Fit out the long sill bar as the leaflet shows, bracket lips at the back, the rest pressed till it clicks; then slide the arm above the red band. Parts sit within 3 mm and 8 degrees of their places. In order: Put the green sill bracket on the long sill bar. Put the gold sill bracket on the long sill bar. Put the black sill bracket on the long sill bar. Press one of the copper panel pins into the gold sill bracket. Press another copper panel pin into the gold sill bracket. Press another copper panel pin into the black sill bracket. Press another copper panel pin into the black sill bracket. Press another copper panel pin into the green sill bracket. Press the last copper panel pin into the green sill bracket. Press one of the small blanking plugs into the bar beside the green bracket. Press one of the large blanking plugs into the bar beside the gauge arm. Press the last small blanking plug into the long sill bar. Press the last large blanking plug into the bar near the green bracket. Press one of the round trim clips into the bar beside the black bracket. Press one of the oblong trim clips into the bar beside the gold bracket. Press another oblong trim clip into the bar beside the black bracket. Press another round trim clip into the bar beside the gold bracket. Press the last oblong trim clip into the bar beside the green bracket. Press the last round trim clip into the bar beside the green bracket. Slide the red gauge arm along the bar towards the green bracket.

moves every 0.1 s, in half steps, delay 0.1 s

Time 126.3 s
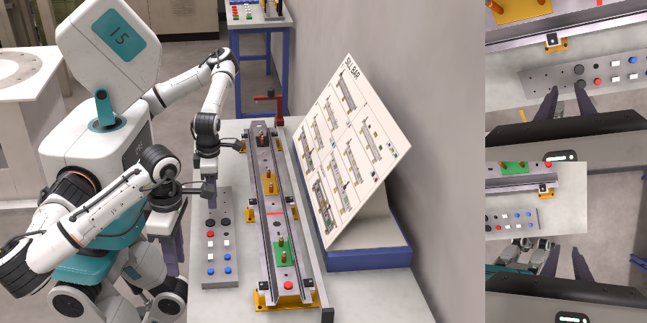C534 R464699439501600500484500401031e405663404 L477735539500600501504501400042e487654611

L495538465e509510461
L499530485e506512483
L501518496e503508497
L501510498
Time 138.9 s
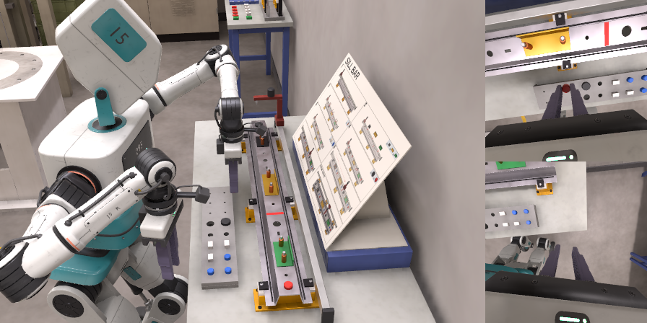C534 R463701439500600500483500401031e404664403 L495726550499600499506499400021e484654622

L553476589e470510566
L553478589e470512560
L553480589e470510551
L551482588
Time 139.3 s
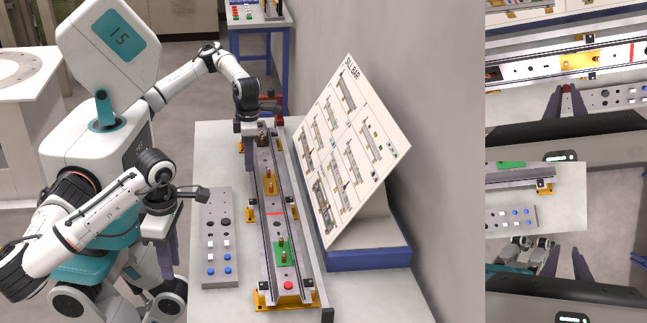C534 R463701439500600500483500401031e404664403 L507721570499600499506499400021e478657637

L548484583
L543488573
L534498556
L523504539
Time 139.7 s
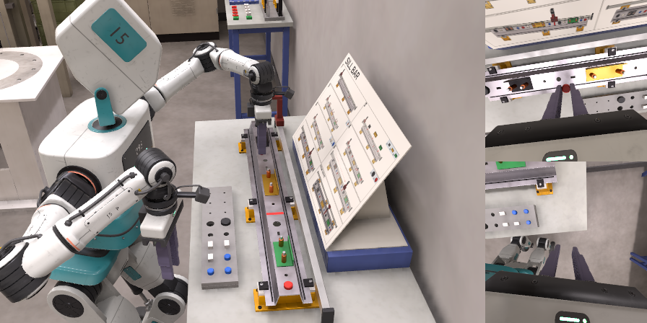C534 R463701439500600500483500401031e404664403 L517718587499600499506499400021e472660646

L512508521
L504508506
L502506501
hold
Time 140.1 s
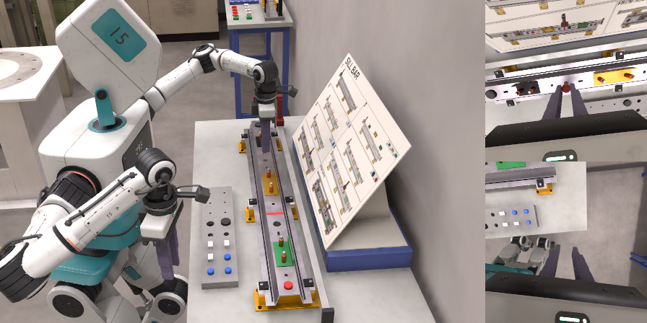C534 R463701439500600500483500401031e404664403 L519719591500600500506500400021e471662648

hold
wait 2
L498518499
L498536499
L500536500498498499500
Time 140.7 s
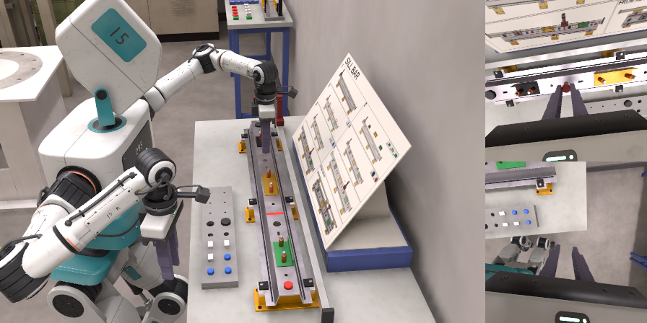C534 R463701439500600500483500401031e404664403 L519721591500600500506500400021e471663648

L500528500
L500522500
L500520500
L500522500e500500500
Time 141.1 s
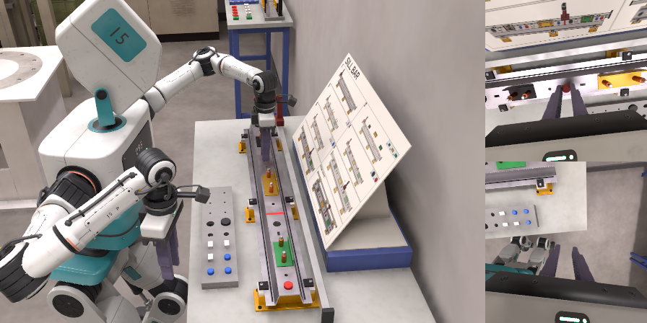C534 R463701439500600500483500401031e404664403 L519728591500600499507499400021e471665649

L500522500
L500524500
hold
L500506500
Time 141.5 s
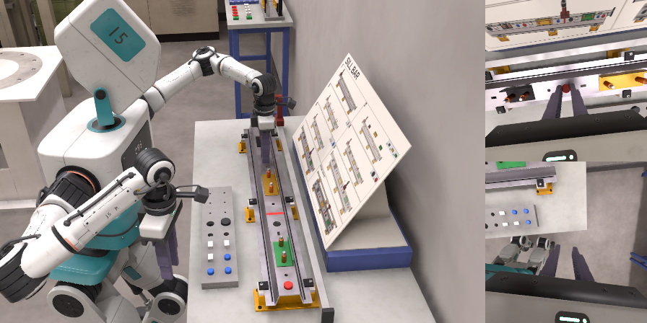C534 R462701439500600500483500401031e404664403 L519730591501600500507499400021e471665650

L500490500
L500488500
hold
hold
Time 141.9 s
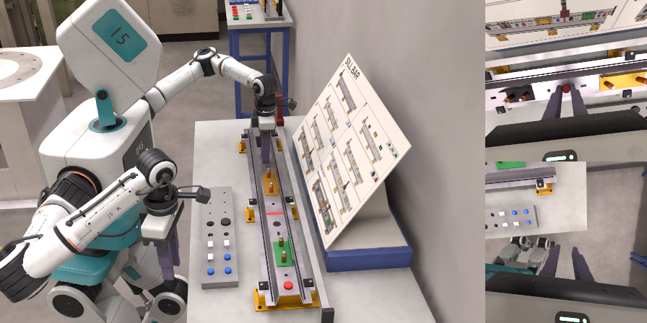C534 R463701439500600500483500401031e404664403 L519730591499600499507499400021e471665649

hold
L500486500501500498521
hold
hold
hold
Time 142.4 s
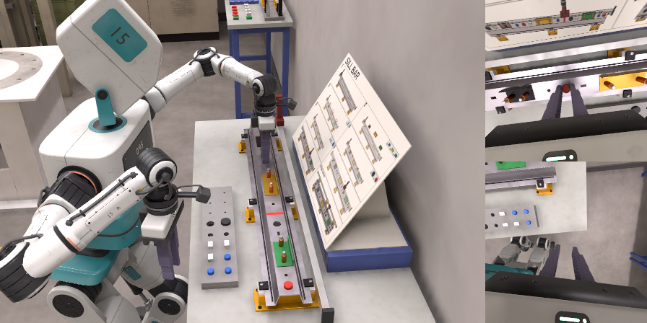C534 R463701439500600500483500401031e404664403 L519730591500600500507500400021e471665650

hold
hold
hold
L497494497
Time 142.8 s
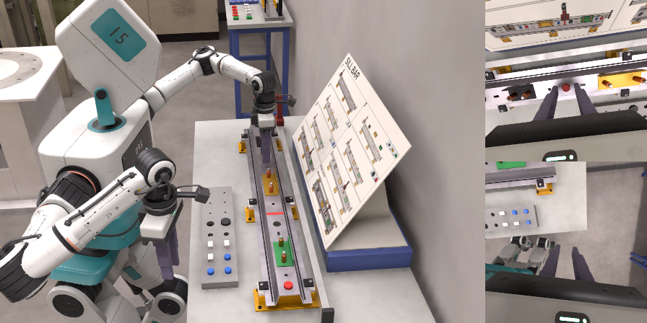C534 R463701439500600500483500401031e404664403 L519728591501600499507499400042e471665650

L493484489
L486486472
L477494455
L466502436
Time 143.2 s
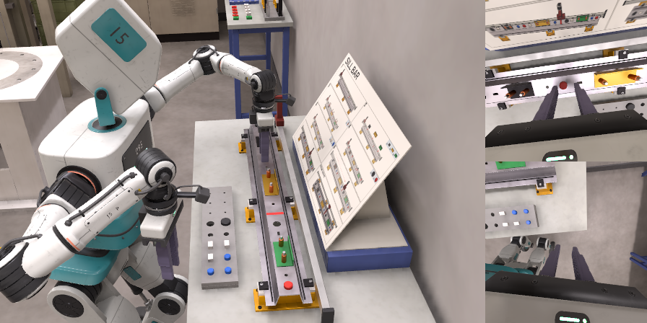C534 R463701439500600500483500401031e404664403 L517725588500600500507500400042e472663648

L458510423e525484464
L456514416e528482454
L454518415e530486449
L454520415e531490445
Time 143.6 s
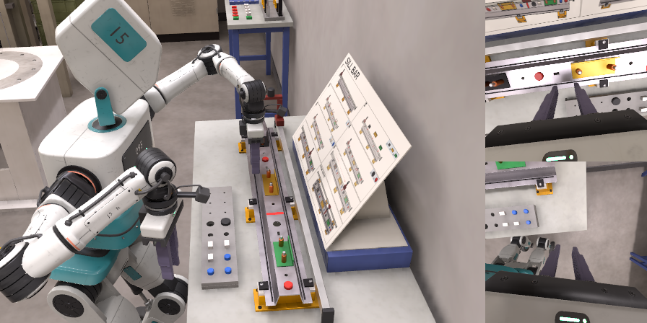C534 R463701439500600500483500401031e404664403 L509727572501600500507500400042e477660640

L454520415e533492439
L455522413e530492434
L455524413e528494429
L456526416e526500427
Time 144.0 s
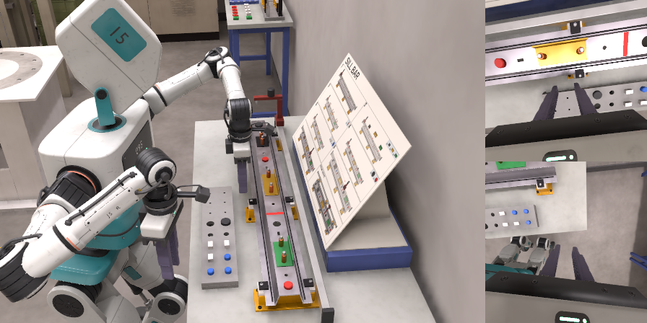C534 R463701439500600500483500401031e404664403 L499732553501600500507500400042e484658626

L457526420e523502425
L462528429e516502432
L471530442
L482530465
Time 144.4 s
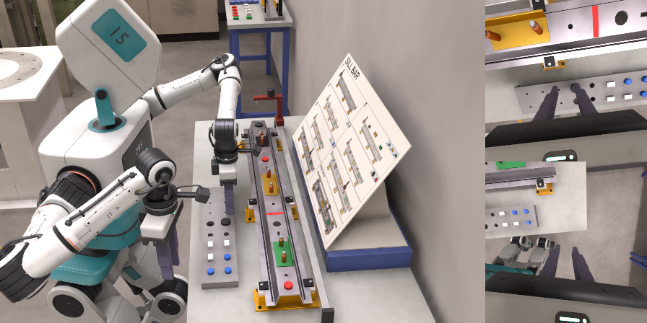C534 R463701439500600500483500401031e404664403 L490738535500600500507500400042e489658609

L492528485
L497522495
L500514500
hold
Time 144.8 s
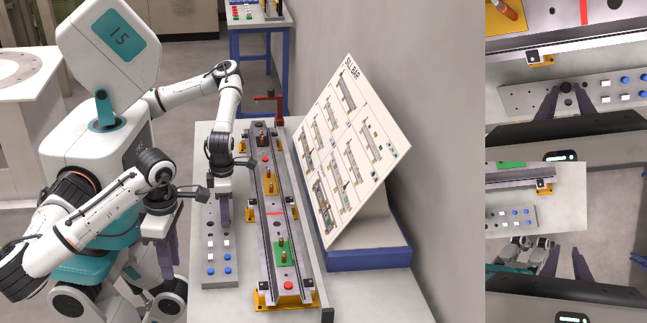C534 R463701439500600500483500401031e404664403 L487744530500600500507500400042e491660603

hold
L500500500
hold
L500500500500500500460
L500500500500500500460
L500500500500500500460
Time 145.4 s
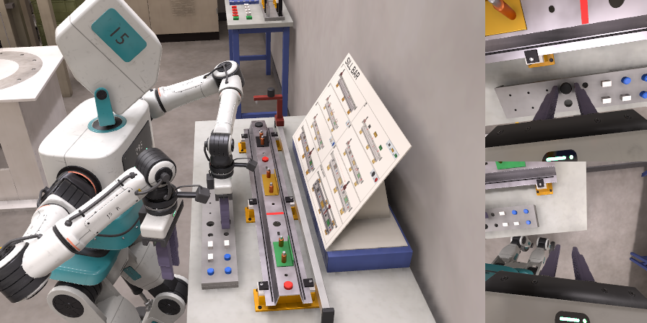C534 R463701439500600500483500401031e404664403 L487745530500600500507500400042e491661604

L500500500500500500469
hold
L500498500
L500494500
L500486500
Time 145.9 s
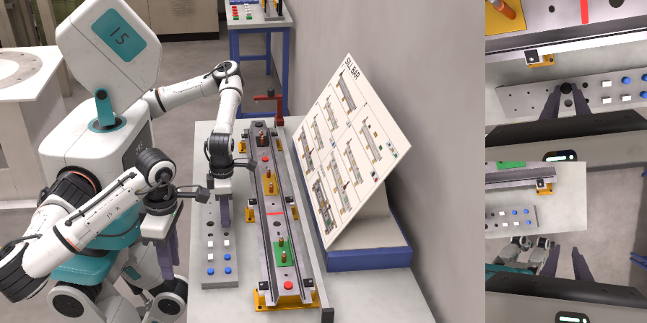C534 R463701439500600500483500401031e404664403 L487745530500600500507500400029e491661604

L501478498
L508466494
L520454490
L539450479
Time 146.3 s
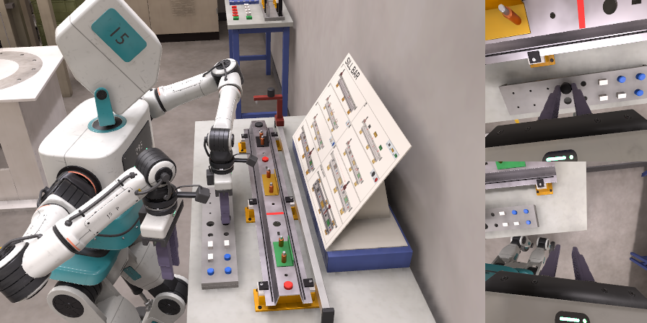C534 R463701439500600500483500401031e404664403 L488739530501600500507499400029e490659604

L557450468
L569450462
L575452457500502500500e495488450
L580456457
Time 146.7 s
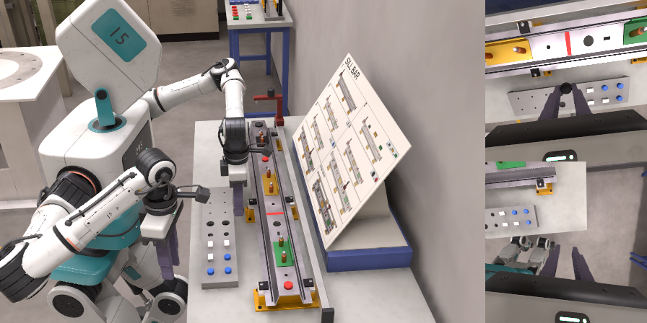C534 R463701439500600500483500401031e404664403 L499728523500600500507500400029e490657598

L579460459
L572468461
L562478466
L549490474
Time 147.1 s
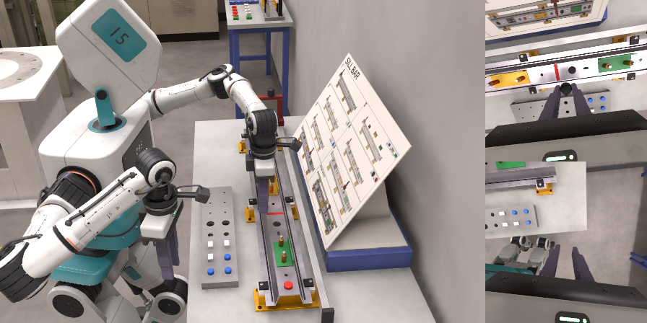C534 R463701439500600500483500401031e404664403 L516719514499600500506500400029e489656584

L533502482
R500500500 L518510491
L507510498
hold
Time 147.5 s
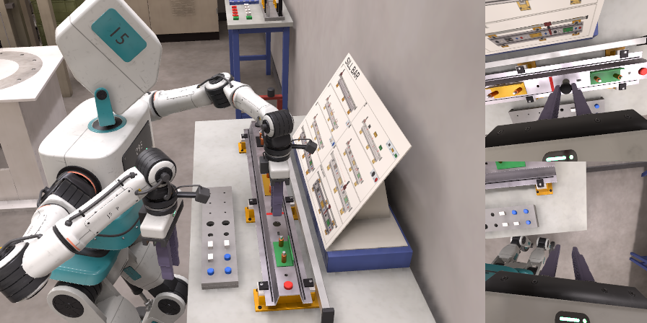C534 R463701439500600500483500401031e404664403 L524719510499600500506500400029e488659576

L500502500
hold
hold
hold
L500518500
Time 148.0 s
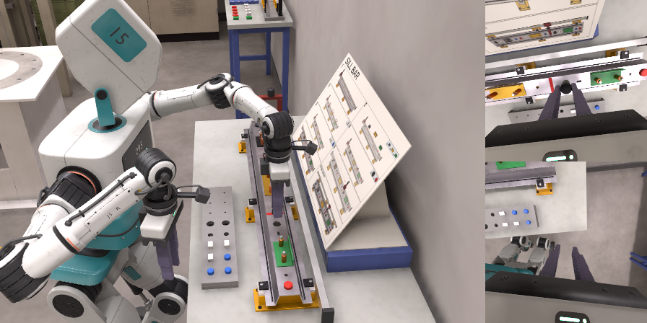C534 R463701439500600500483500401031e404664403 L524719510500600500506500400029e488659576

L498534499
L500536500
L500528500
L500522500
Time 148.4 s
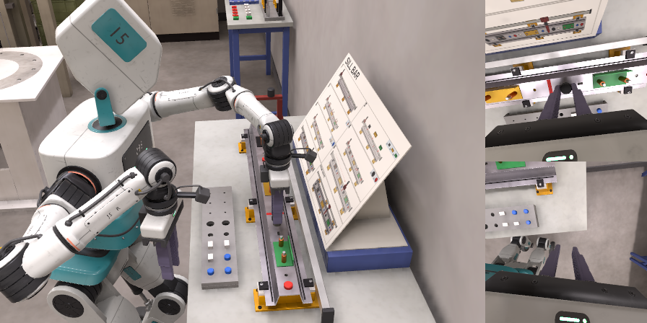C534 R463701439500600500483500401031e404664403 L524726510500600500506500400029e489661577

L500520500
L500522500
L500522500
L500524500
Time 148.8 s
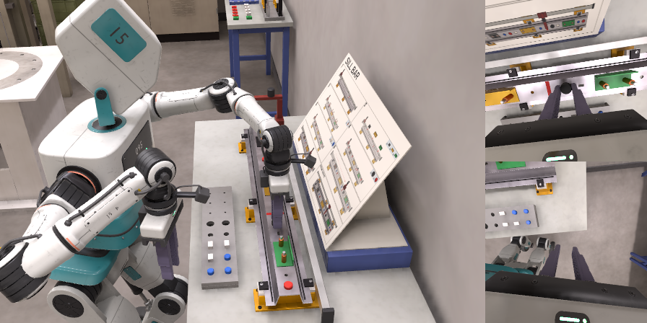C534 R463701439500600500483500401031e404664403 L524729510500600499506499400029e490663577

hold
L500508500
L500492500
L500488500
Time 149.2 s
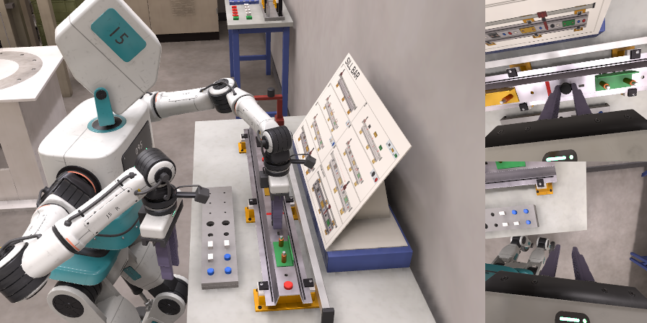C534 R463701439500600500483500401031e404664403 L524730510500600500506500400029e490664577

hold
hold
hold
L500488500501498498510
hold
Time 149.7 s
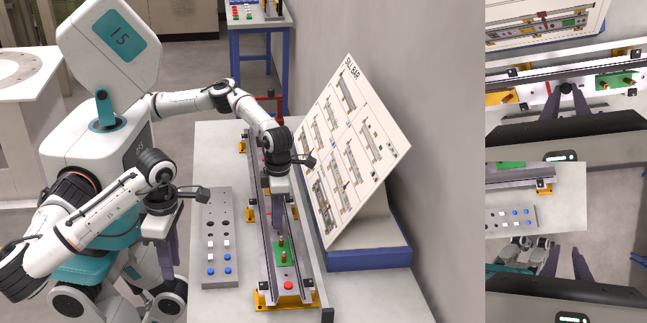C534 R463701439500600500483500401031e404664403 L524730510499600500506500400029e490664577

L500488500500500500500
hold
R501502498 L498504499
R503498492 L496492499
